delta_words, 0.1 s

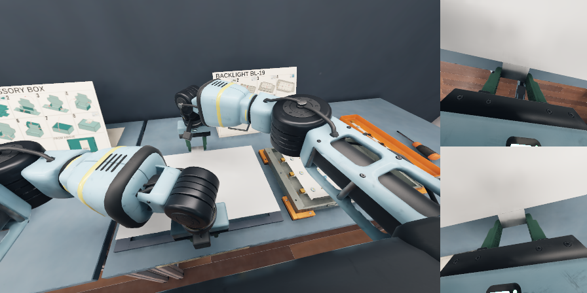R -93 423 424, 0 100 1, -99 0 -16, 50. L -41 424 109, 0 100 0, 99 0 16, 50. Base. Head -10 45. Camera 493, 0 70 71, 100 0 0

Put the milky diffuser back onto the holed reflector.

R right 1 tipaway 0 close 10 L right 1 tipaway 0 close 10 B500494500
